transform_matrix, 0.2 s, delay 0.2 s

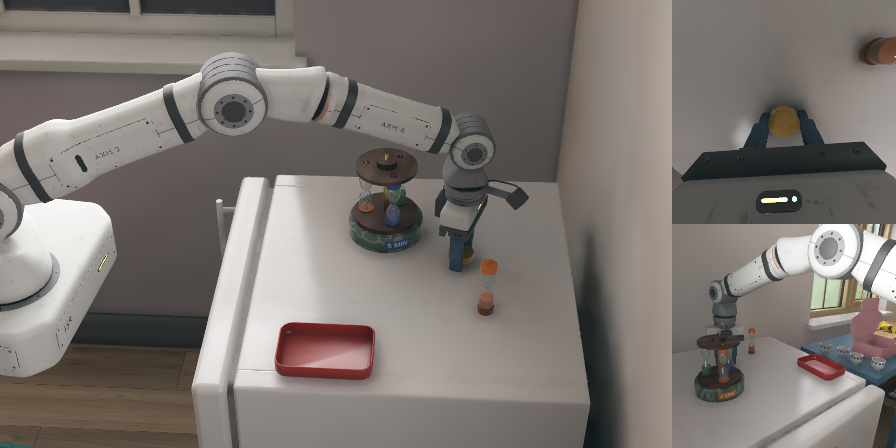R 756 220 12, -1 0 -100, -21 -98 0, 41. Camera 843 -1229 1174, -16 78 -60, 98 19 -2
matrix: 0.977 -0.212 -0.006 0.756 -0.212 -0.977 -0.004 0.220 -0.005 0.005 -1.000 0.012; gripper: 0.041

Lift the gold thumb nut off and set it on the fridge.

matrix: 0.977 -0.212 -0.005 0.755 -0.212 -0.977 -0.004 0.221 -0.004 0.005 -1.000 0.012; gripper: 0.058
